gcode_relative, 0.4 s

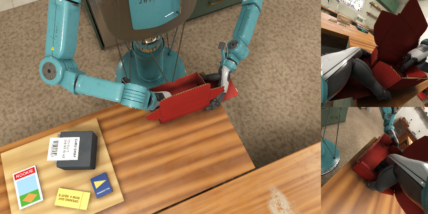R 453 -115 23, 0 -10 -99, 3 99 -10, 17, tips 15 24 124, 16 68 125, 6 44 65. L 458 56 22, -4 -93 -38, -100 6 -3, 96, tips 16 20 119, 21 -114 120, 4 -108 124. Base. Camera 784 -237 930, -34 13 -93, 37 93 -1

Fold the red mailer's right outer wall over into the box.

T1 G91 G1 X-0.7 Y-0.3 Z11.4 A-1.4 B0.0 C-0.1 S17.1
T1 M100 (thumb) -1.0 -2.2 1.1
T1 M100 (index) -0.7 2.0 0.9
T1 M100 (middle) 0.0 0.0 4.6
T2 M100 (thumb) 0.3 1.5 -0.1
T2 M100 (middle) -1.0 0.6 0.2
